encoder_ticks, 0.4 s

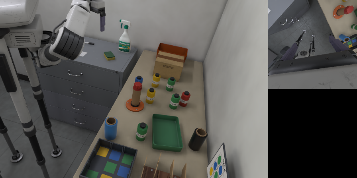R joints 71 118 -37 116 -37 113 36, 482 16 416, 2 4 -100, 59 -81 -2, 110. Torso joints 584. Base. Camera 376 -901 742, 29 74 -61, 95 -29 11
2856,3389,1627,3363,1630,3339,2453,110,584,0,0,2048

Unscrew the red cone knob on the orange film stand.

2856,3389,1627,3363,1630,3339,2453,110,584,10,-8,2048
